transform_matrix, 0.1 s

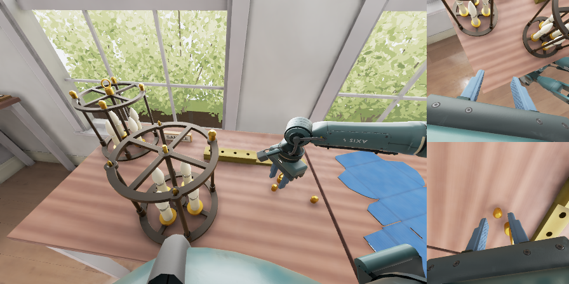R 384 -301 60, -1 0 -100, 98 19 -1, 38. L 452 432 354, 25 -35 -90, -82 -57 0, 51. Base. Camera 112 -18 517, 74 -16 -66, -21 -98 0
right matrix: -0.186 0.982 -0.009 0.384 0.982 0.186 0.004 -0.301 0.006 -0.008 -1.000 0.060; gripper: 0.038
left matrix: 0.512 -0.823 0.246 0.452 -0.744 -0.568 -0.351 0.432 0.428 -0.003 -0.904 0.354; gripper: 0.051
base: 0.000 0.000 0.000

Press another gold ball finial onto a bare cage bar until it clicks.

right matrix: -0.185 0.983 -0.007 0.385 0.983 0.185 0.004 -0.302 0.005 -0.006 -1.000 0.058
left matrix: 0.512 -0.823 0.246 0.452 -0.744 -0.568 -0.351 0.433 0.428 -0.003 -0.904 0.354
